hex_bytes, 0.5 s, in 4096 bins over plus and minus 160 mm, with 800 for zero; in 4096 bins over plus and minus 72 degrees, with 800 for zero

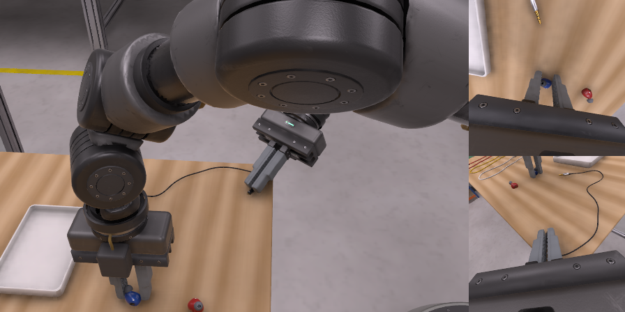R 35 519 562, -59 47 -66, -74 0 67, 5. L -130 522 364, 0 100 -3, 100 0 -7, 20. Camera 535, 0 64 77, 100 0 0

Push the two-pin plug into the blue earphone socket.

7C67F37467957FD839FFF8FB8BB69B7ED7F75F2FFF
